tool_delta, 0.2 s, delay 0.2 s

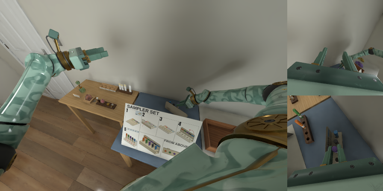R 279 586 490, -51 78 37, 59 0 81, 15. L -175 160 425, 85 -3 53, 53 -5 -85, 50. Base. Head -28 45. Camera 697, 0 71 71, 100 0 0

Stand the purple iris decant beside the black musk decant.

R499499502500500500494 L500500500 B500500500 E500500
